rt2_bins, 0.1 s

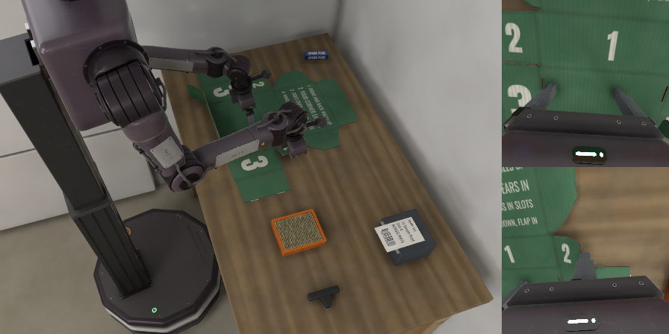R 511 -142 48, 13 6 -99, -14 -99 -8, 0. L 468 104 16, 11 -2 -99, -16 -99 0, 110. Base. Camera 8 -861 1235, 25 51 -82, 90 -44 0

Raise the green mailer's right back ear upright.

0 129 137 132 128 125 128 255 128 128 128 128 128 128 0 128 128 128
